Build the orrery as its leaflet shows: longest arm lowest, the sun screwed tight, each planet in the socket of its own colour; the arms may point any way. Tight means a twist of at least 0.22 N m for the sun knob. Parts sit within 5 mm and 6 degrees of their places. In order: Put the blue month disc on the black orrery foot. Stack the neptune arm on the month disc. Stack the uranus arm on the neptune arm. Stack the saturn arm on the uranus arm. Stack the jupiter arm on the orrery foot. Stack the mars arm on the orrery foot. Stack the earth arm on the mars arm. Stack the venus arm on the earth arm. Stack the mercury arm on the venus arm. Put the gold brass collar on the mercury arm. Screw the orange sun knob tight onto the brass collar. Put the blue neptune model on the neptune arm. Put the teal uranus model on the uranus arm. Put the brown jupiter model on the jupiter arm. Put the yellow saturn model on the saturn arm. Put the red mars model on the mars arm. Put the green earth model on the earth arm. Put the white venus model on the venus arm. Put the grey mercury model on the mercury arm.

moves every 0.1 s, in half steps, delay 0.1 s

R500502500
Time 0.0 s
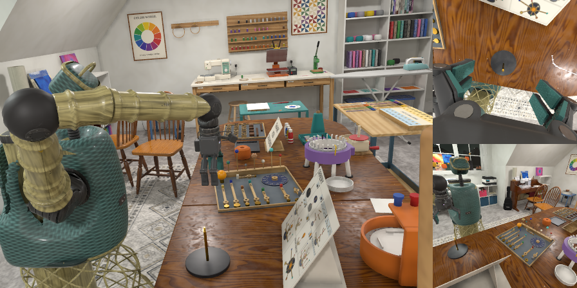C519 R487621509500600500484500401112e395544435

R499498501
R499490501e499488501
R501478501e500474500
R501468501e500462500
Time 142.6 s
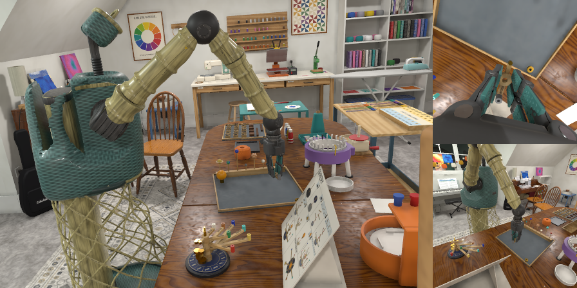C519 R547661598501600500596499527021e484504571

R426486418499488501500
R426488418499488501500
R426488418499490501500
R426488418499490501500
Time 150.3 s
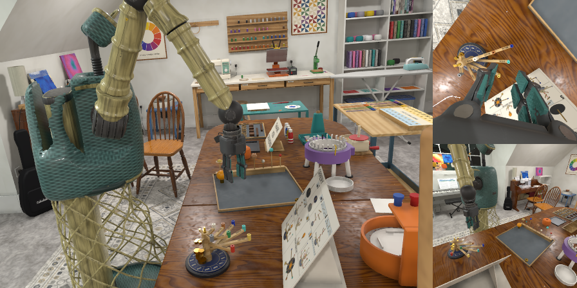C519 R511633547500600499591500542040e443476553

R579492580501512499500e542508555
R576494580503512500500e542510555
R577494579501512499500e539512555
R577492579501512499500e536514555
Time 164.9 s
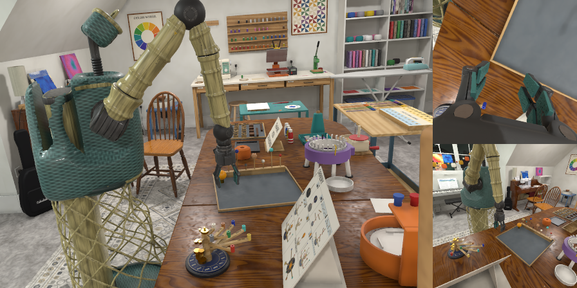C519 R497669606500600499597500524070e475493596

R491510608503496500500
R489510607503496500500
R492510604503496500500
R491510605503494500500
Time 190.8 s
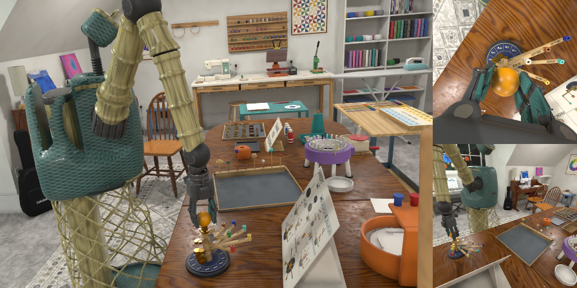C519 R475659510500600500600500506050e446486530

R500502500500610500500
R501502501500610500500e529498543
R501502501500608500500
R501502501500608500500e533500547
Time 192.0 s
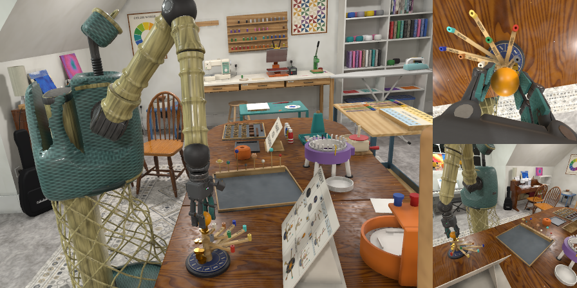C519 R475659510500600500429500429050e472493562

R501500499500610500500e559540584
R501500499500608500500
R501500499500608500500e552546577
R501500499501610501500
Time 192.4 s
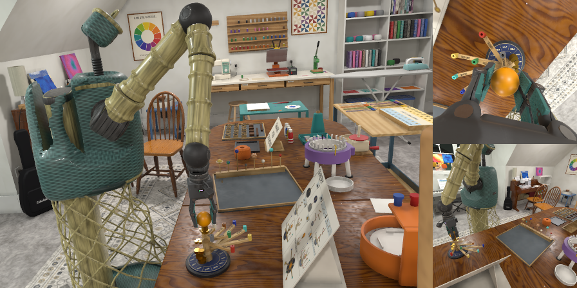C519 R475659510501600500401501515050e483502577

R501500499501608501500
R501500499500604503500e537544558
R500500500500604503500e534546558
R500502500500604503500e531544550
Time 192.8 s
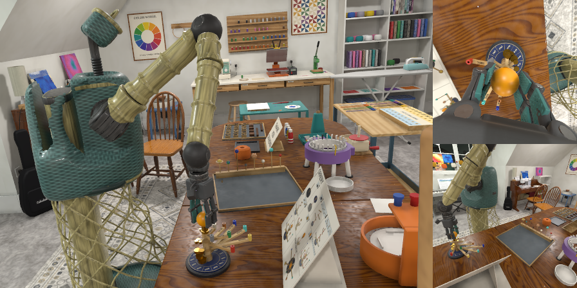C519 R475659510501600500434501576050e491511588

R500500500501604501500e524540541
R500500500501602501500
R500500500501568501500
R500500500503526500500e505508507
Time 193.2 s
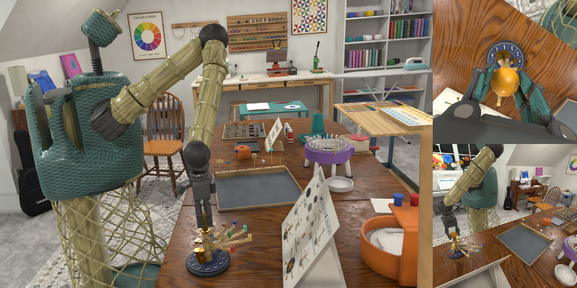C519 R475659510500600499499501600050e495518595

hold
hold
R500500500503498500512
hold
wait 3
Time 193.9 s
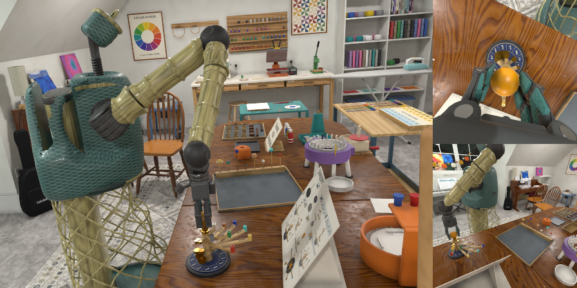C519 R476659510501600499500501600052e496519596

hold
hold
R499502501501500501500
R499502501501498501500
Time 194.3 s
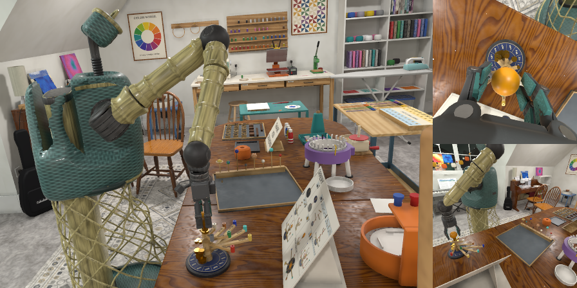C519 R476658510500600500500500600062e496519595

R499502501500464500500
R499502501500422500500e482472481
R497502500500400500500
R500500500499394499500e476462473
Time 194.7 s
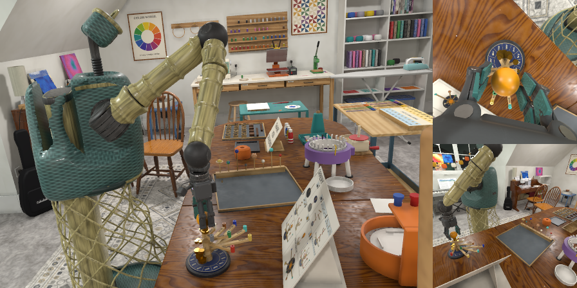C519 R475659510500600500453500588062e493514591

R500500500499394499500
R499502501499396501500
R499502501499394501500e466460463
R500500500499392499500e463458458
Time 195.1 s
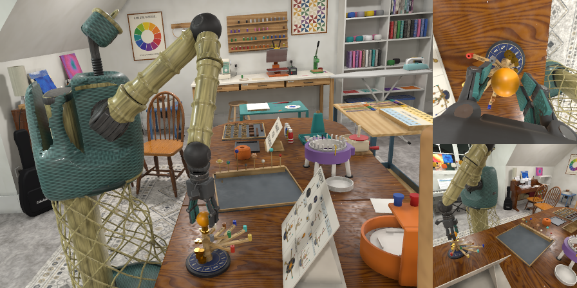C519 R476659510500600500404500527062e487506582

R500500500499390499500
R497500500500390500500
R499502501500390500500
R500502500499390501500e446460440
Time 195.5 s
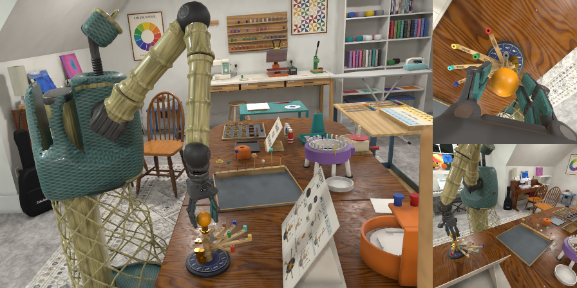C519 R475659510500600500421501439062e476496567

R500502500497390500500e448466444
R500500503499390499500
R499500501500390500500
R497502500500390500500
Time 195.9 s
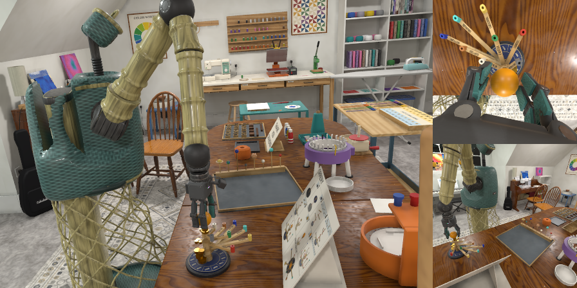C519 R476658510500600500483500401062e464489553

R500502500499392501500e457484455
R501502501497392500500e463488463
R500500503499390499500
R499500501500390500500
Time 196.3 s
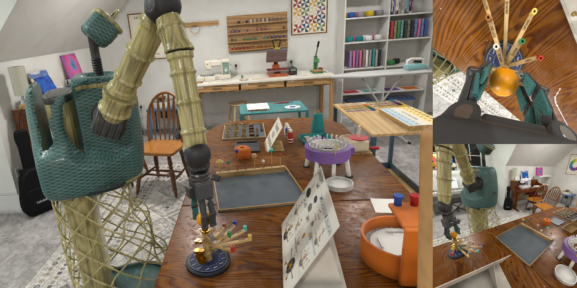C519 R476658510500600500570500428062e455487541

R497502500500392500500e469492469
R500502500500392500500
R501502501499390501500
R499500501497390500500
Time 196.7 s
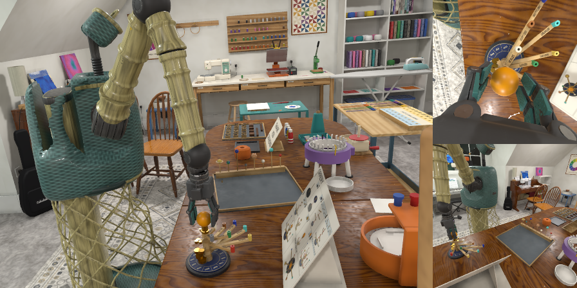C519 R476659510500600500600500494062e449487534

R497502500499392499500
R499502501500392500500
R500502500500392500500e466500469
R500500500500390500500
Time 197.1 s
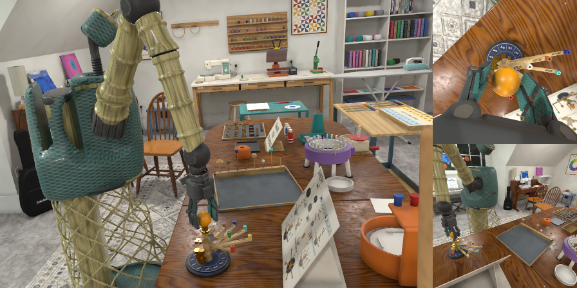C519 R476659510500600500564500577062e442487526

R499500501500416500500
R499502501499460499500
hold
hold
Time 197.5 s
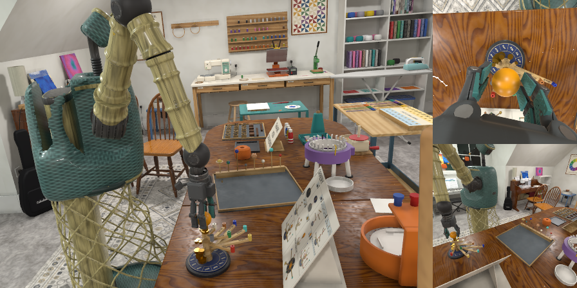C519 R475659510500600500540500592062e438488522

R501500501500502500480
hold
hold
hold
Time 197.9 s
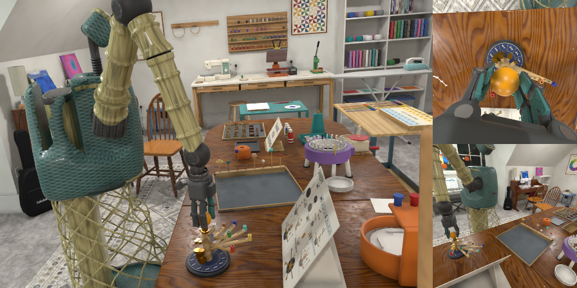C519 R476659510500600500540500592050e439487522

hold
hold
R499502499500526500500
R499502499501570501500
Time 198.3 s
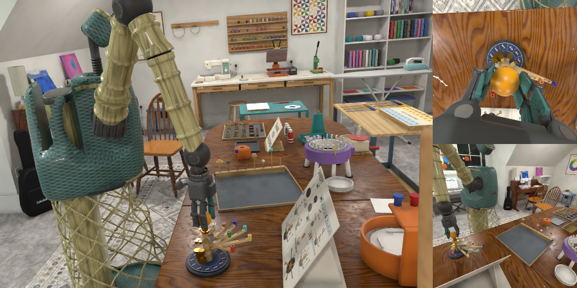C519 R476659510500600500547500588050e439487523

R499502499501600501500
R499502499500610500500
R500502500500612500500e530492544
R500502500500612500500
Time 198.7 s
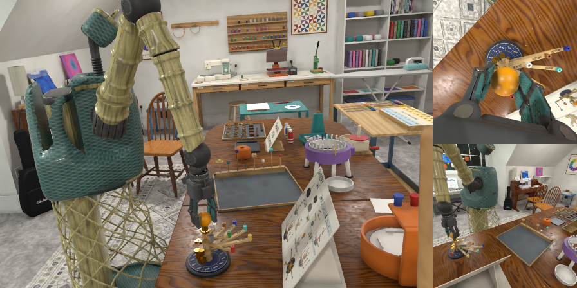C519 R476659510500600500598500519050e445487530

R500502500500612500500
R500502500500612500500
R500500500500612500500e533498547
R500500500500610500500
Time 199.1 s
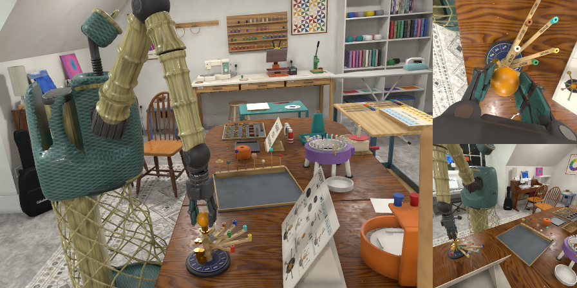C519 R475659510500600501585500448050e452487538

R500500500500610500500
R500500500501610501500
R501500499501610501500e548508566
R503500500501612501500
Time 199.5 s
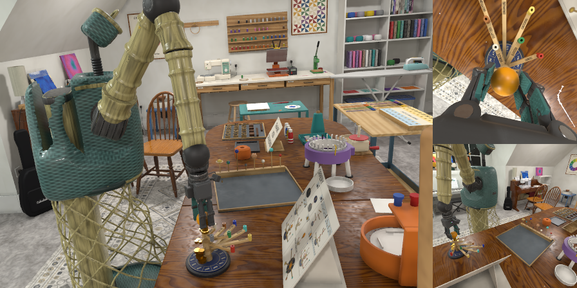C519 R475659510501600500508500400050e459488547

R503500500501612501500
R501500499501610501500
R501500499501610501500e560528582
R501500499501610501500e563536588
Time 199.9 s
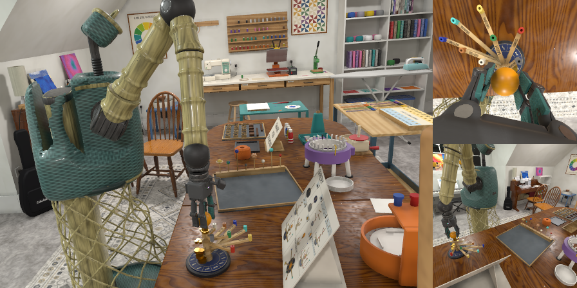C519 R475659510500600500440500420050e471492561

R501500499500610500500e562540586
R499500499500612500500
R499500499500612500500e553546578
R499500499499610501500
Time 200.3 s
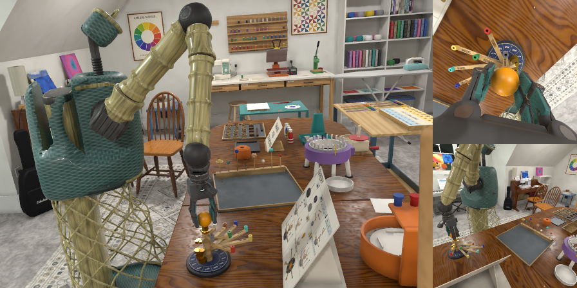C519 R476659510501600501400501502050e483502577

R499500499499608501500e541548568
R499500499501608501500
R499500499501606501500e533544552
R497500497500606503500
